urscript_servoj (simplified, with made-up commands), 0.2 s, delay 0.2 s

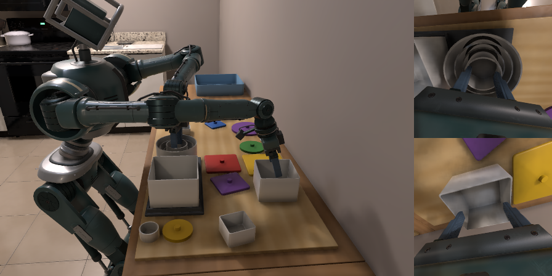R joints 96 8 -107 42 -81 68 -153, 681 -99 112, 29 4 -96, -12 99 1, 88. L joints 103 15 -100 113 100 -79 91, 333 -7 125, -1 0 -100, 9 100 0, 49. Torso joints 323. Base. Camera 570 -1016 625, -11 90 -42, 99 12 0
right: servoj([1.6673, 0.1380, -1.8732, 0.7359, -1.4183, 1.1803, -2.6652])
right: rq_move(52)
left: servoj([1.8064, 0.2568, -1.7419, 1.9731, 1.7470, -1.3839, 1.5856])
left: rq_move(141)
set_torso([0.323])
set_base([0.000, 0.000, 0.0000])

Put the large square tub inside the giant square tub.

right: servoj([1.6498, 0.1357, -1.8770, 0.7304, -1.4238, 1.1648, -2.6659])
right: rq_move(15)
left: servoj([1.7429, 0.2422, -1.8142, 1.9744, 1.6534, -1.3222, 1.6061])
left: rq_move(135)
